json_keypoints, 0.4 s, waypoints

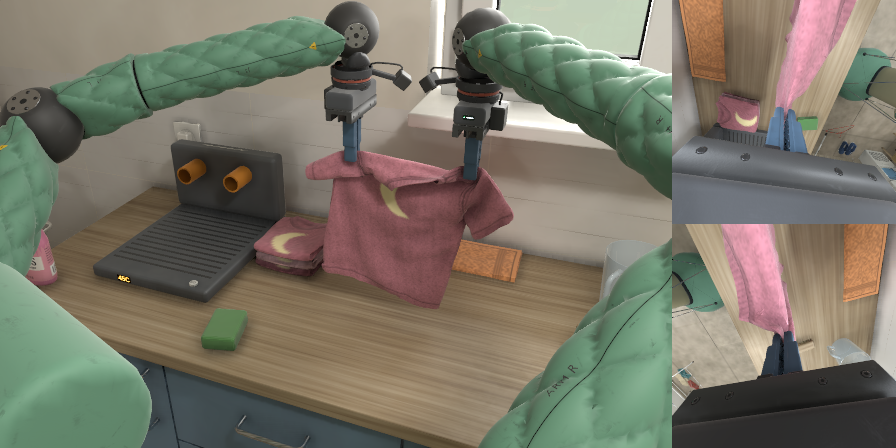R 818 -183 343, 0 0 -100, 100 1 0, 3. L 819 27 343, 0 0 -100, -100 1 0, 4. Camera -114 -372 744, 80 37 -47, 41 -91 -2
{"right": {"points": [817.9, -183.2, 463.0, 806.4, -183.2, 343.0, 829.4, -183.0, 343.0]}, "left": {"points": [818.8, 26.3, 462.7, 806.7, 26.7, 342.7, 830.4, 26.6, 342.7]}}

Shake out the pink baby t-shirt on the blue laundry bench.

{"right": {"points": [819.4, -183.3, 492.1, 806.6, -184.0, 372.1, 832.5, -183.9, 372.1]}, "left": {"points": [819.4, 25.5, 493.5, 808.8, 26.2, 373.5, 829.8, 26.2, 373.5]}}
